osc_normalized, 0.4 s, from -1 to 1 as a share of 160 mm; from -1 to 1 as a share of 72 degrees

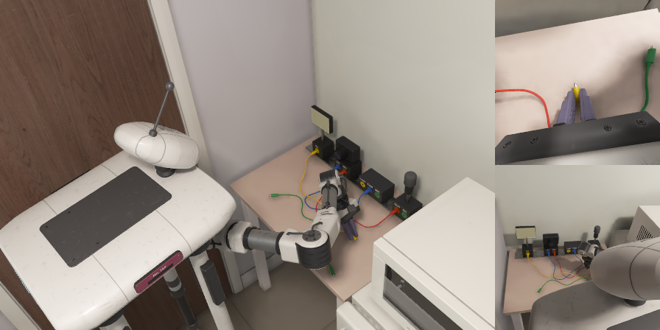R 646 -243 26, -5 -46 -89, -100 7 2, 10. Base. Camera -215 -918 1378, 43 61 -67, 73 -67 -14

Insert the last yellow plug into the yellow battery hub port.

[0.138, 0.133, 0.125, 0.001, 0.000, 0.207, 1.00, 0.000, 0.000, 0.000]
